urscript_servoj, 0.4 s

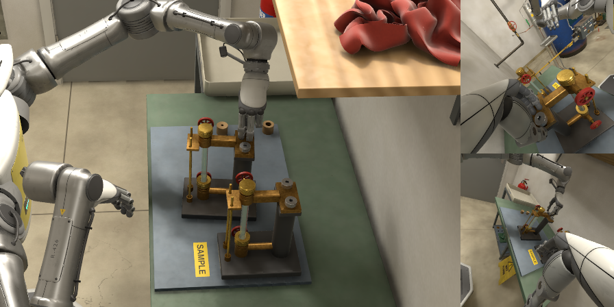R joints 43 89 15 132 -63 93 -153, 313 -260 298, 0 0 -100, 79 61 0, 104, tips 9 -10 133, 25 112 135, 7 113 135, -11 113 131. L joints 104 45 -75 70 136 -78 -52, 683 55 255, 1 0 -100, 19 98 0, 35, tips 14 -24 134, 25 -76 135, 5 -75 135, -11 -45 65. Torso joints 630. Base. Camera 385 -1311 1472, 14 72 -68, 99 -14 5
servoj([0.7480, 1.5489, 0.2641, 2.3010, -1.1057, 1.6231, -2.6651]) # right
rq_move(0) # right
set_thumb([0.009, -0.010, 0.133]) # right
set_index([0.025, 0.112, 0.135]) # right
set_middle([0.007, 0.113, 0.135]) # right
set_ring([-0.011, 0.113, 0.131]) # right
servoj([1.8106, 0.7864, -1.3043, 1.2284, 2.3655, -1.3611, -0.9080]) # left
rq_move(168) # left
set_thumb([0.014, -0.024, 0.134]) # left
set_index([0.025, -0.076, 0.135]) # left
set_middle([0.005, -0.075, 0.135]) # left
set_ring([-0.011, -0.045, 0.065]) # left
set_torso([0.630])
set_base([0.000, 0.000, 0.0000])

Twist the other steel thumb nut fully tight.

servoj([0.7491, 1.5500, 0.2645, 2.3021, -1.1044, 1.6226, -2.6638]) # right
servoj([1.8376, 0.8554, -1.3637, 1.3673, 2.3105, -1.1949, -0.6747]) # left
rq_move(172) # left
set_thumb([0.015, -0.025, 0.134]) # left
set_index([0.025, -0.075, 0.136]) # left
set_middle([0.007, -0.076, 0.135]) # left
set_ring([-0.011, -0.044, 0.071]) # left
set_base([0.000, 0.000, 0.0003])
